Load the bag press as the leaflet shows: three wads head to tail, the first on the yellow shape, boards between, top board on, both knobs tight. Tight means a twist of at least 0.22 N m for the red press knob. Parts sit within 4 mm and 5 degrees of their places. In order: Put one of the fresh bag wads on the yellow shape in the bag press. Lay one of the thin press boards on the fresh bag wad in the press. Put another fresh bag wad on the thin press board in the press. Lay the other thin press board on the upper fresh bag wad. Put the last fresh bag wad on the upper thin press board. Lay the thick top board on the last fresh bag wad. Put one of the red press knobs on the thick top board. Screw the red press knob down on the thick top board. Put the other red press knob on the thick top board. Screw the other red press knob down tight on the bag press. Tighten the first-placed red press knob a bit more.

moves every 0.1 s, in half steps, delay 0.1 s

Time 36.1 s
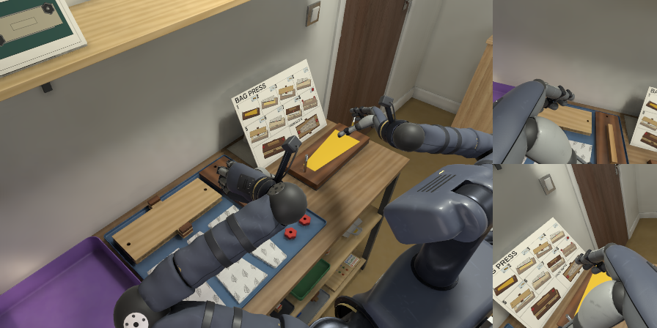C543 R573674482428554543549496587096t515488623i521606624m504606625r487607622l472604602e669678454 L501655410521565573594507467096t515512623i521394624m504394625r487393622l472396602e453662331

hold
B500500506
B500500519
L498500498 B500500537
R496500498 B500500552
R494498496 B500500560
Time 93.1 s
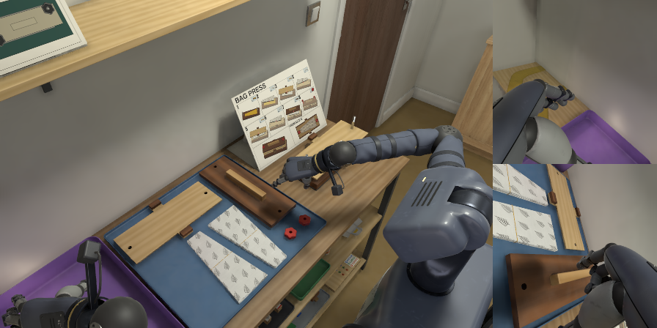C543 R532725467485593533401486495064t515493624i515600625m506544574r490540566l479540559e639682469 L415655338469565569593507536096t515512623i521394624m504394625r487393622l472396602e476676253

R428524430512470497500
R430524430512470499500
R428524430514472499500
R428524430514472499500e404514500
R430524430512472501500e409510493
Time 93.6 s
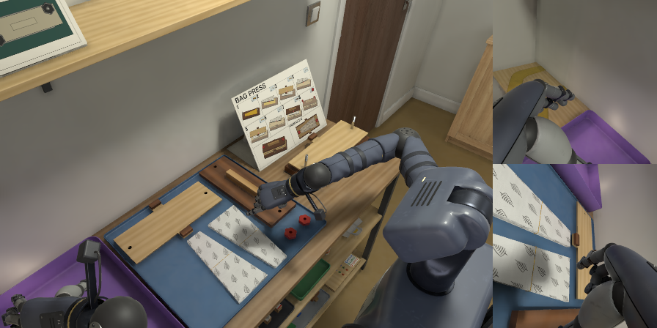C543 R510731445477589540407493464064t515493624i515600625m506544574r490540566l479540559e613688474 L415655338469565569593507536096t515512623i521394624m504394625r487393622l472396602e476675253

R430522430512470503500
R430524430512470503500
R432524434512472503500
R434522436510472503500
R447518447510476503500
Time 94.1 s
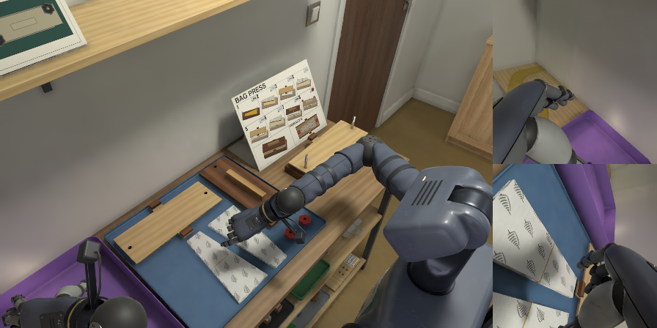C543 R489738426465583543421498439064t515493624i515600625m506544574r490540566l479540559e588692469 L415655338469565569593507536096t515512623i521394624m504394625r487393622l472396602e476675253

R462514462506484504500
R479506477504490502500
R493502490
R500500500500500502500
R500500502
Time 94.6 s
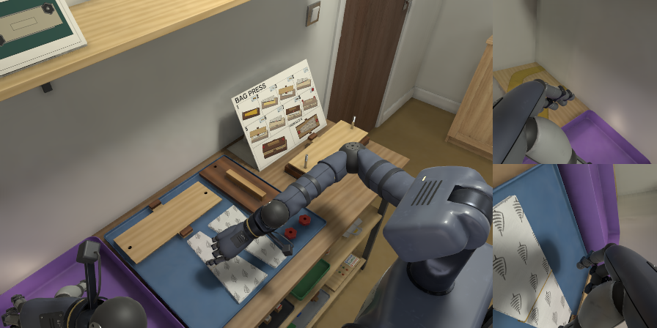C543 R480741416457580542430501428064t515493624i515600625m506544574r490540566l479540559e577694465 L415655338469565569593507536096t515512623i521394624m504394625r487393622l472396602e476675253

hold
R498510502e498496500
R496528504e498506498
R494536506e500518496
R494536506e502522496
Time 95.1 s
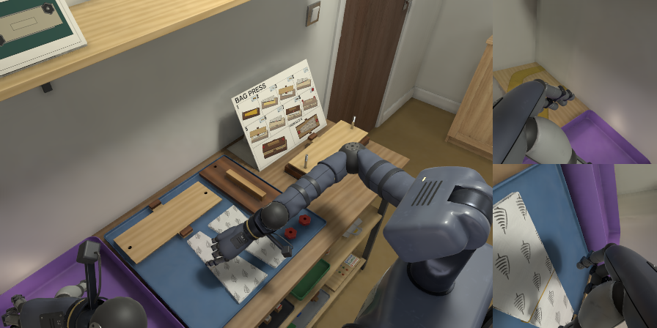C543 R479743417457580542430500429064t515493624i515600625m506544574r490540566l479540559e577695465 L415655338469565569593507536096t515512623i521394624m504394625r487393622l472396602e476675253

R496534506
R496530504
R494528504
R494526504
R498520504
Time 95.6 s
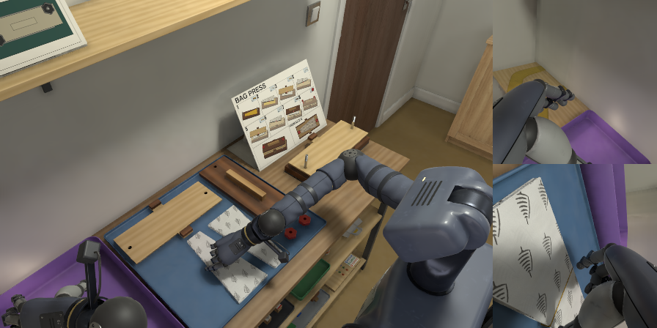C543 R478752419457580542430500429064t515493624i515600625m506544574r490540566l479540559e577700463 L415655338469565569593507536096t515512623i521394624m504394625r487393622l472396602e476675253

hold
hold
hold
Rt500505500i500495500
Rt500506500i500494500
Ri500495500
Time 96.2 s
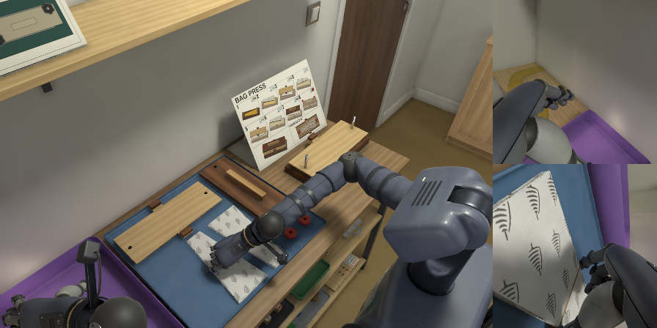C543 R477756419457580542430500429060t515496624i515597625m506544574r490540566l479540559e577702463 L415655338469565569593507536096t515512623i521394624m504394625r487393622l472396602e476675253

Rt500503501i500497501
Rt500508502i500491502m500500498r500500498l500500499
Rt501515502i501485502m500500497r500500497l500500497
R500498500t501516501i501485501m500500497l501500497
R498486500i501485501m500500497r500500497
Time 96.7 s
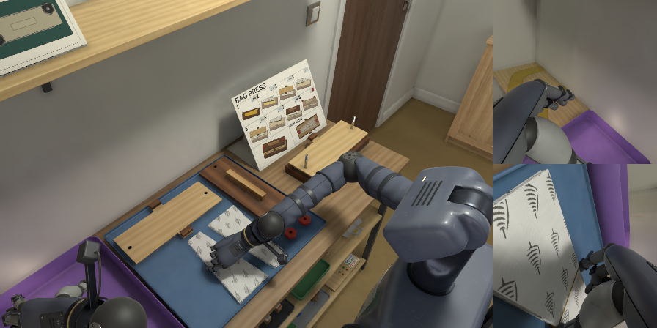C543 R477755419457580542430500428054t515500625i515593626m506544572r490540563l478540557e577701463 L415655338469565569593507536096t515512623i521394624m504394625r487393622l472396602e476675253

R500468500m500500497r500500497l501501498
R500442500m500500497l500500498
R500424500m500500497r500501497l500500498
R500416498t499514500i500486500m500500497l500500498
R500416500
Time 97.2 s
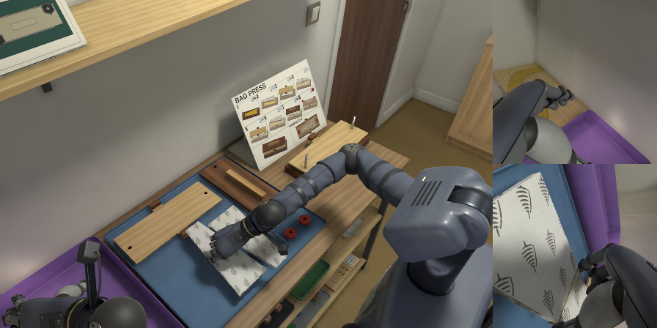C543 R477741419457580542430500429051t515502625i515591626m506544567r490541559l479540554e577695465 L415655338469565569593507536096t515512623i521394624m504394625r487393622l472396602e476675253

R502434500t500514500m500500497r500501497l500501498e498450506
R502456500e500466504
R500478500
Rm500501498r500501499l500501499
hold
